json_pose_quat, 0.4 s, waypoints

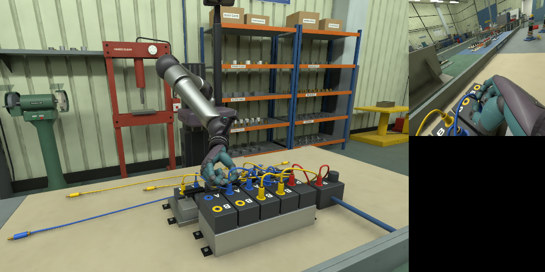R 749 -194 948, 78 19 -60, 29 -96 6, 0, tips 21 37 105, 19 56 105, 7 44 65, -10 41 58, -21 40 53. Base. Camera 1192 -436 1212, -90 35 -25, 37 93 -3
{"arm": {"position": [0.749, -0.194, 0.948], "rotation": [0.037, -0.882, -0.144, -0.446], "gripper": 0.000, "thumb": [0.021, 0.037, 0.105], "index": [0.019, 0.056, 0.105], "middle": [0.007, 0.044, 0.065], "ring": [-0.010, 0.041, 0.058], "little": [-0.021, 0.040, 0.053]}, "base": [0.000, 0.000, 0.000]}

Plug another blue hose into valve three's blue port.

{"arm": {"position": [0.749, -0.193, 0.953], "rotation": [0.045, -0.884, -0.144, -0.443], "gripper": 0.013, "thumb": [0.016, 0.027, 0.107], "index": [0.017, 0.066, 0.108], "middle": [0.007, 0.043, 0.075], "ring": [-0.010, 0.040, 0.066], "little": [-0.021, 0.039, 0.058]}, "base": [0.000, 0.000, -0.001]}
